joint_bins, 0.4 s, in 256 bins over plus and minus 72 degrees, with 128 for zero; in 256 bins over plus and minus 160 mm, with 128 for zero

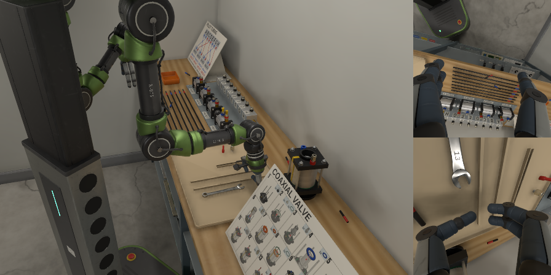R joints 29 -7 95 -14 -79 -86, 426 -367 903, 35 32 -88, 39 81 44, 18, tips 0 -18 130, 12 17 131, -12 17 131. L joints 7 -6 130 -34 -99 -135, 414 320 1123, 0 0 -100, 42 91 0, 126, tips 0 75 145, 12 -74 147, -12 -74 147. Torso joints 817. Base. Camera -518 -900 1780, 65 52 -55, 63 -78 1

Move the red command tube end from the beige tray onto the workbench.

125 131 123 97 124 120 36 128 128 128 128 128 128 128 128 128 128 128 128 128 128 128 255 128 128 128 128 128 128 128 128 128 128 128 128 128
